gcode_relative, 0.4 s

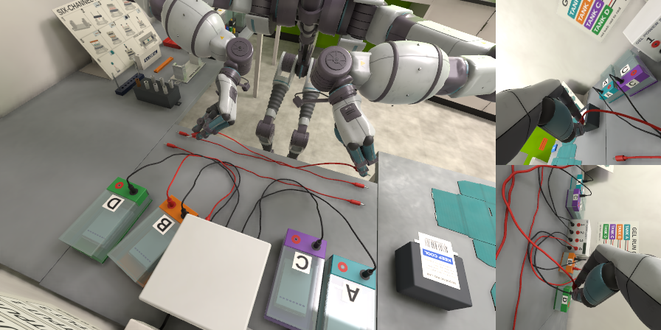R 737 -181 146, 57 -60 -56, 74 67 4, 0, tips 20 43 154, 24 69 156, 9 56 79. L 737 268 187, 14 55 -82, -88 -32 -36, 0, tips 20 -44 153, 25 -71 155, 9 -56 79. Base. Camera 1173 101 632, -60 -17 -78, -33 94 4

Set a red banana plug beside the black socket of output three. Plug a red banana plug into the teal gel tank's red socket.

T1 G91 G1 X17.2 Y23.4 Z0.5 A-0.3 B0.2 C5.8 S0.0
T2 G91 G1 X19.1 Y-2.5 Z12.0 A-6.7 B-5.1 C6.1 S0.0
